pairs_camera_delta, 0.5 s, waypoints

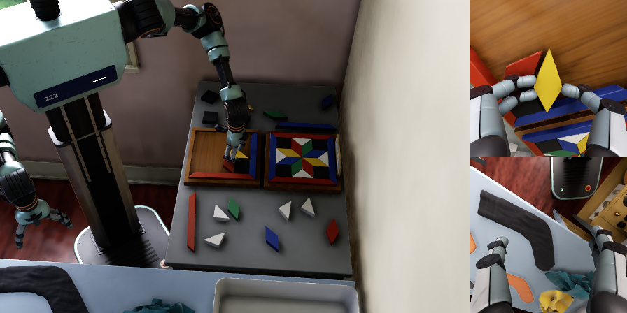R -565 227 1443, 1 66 76, 85 -40 34, 126, tips 0 -75 146, 12 74 147, -12 74 147. L 6 -4 1814, 2 66 75, 45 -68 58, 34, tips 0 27 129, 12 -25 131, -12 -24 130. Base. Camera 1402, -1 -66 -75

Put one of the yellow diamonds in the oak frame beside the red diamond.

R: position x=+0 y=+0 z=+0 | L: position x=+3 y=+6 z=-4 rotation rx=+0.1 ry=+0.0 rz=+0.0 grip=-15 thumb thumb_x=+0 thumb_y=-4 thumb_z=-2 index index_x=+0 index_y=+3 index_z=-1 middle middle_x=+0 middle_y=+2 middle_z=-1 | base forward=+0 left=+0 turn_left=+0.0
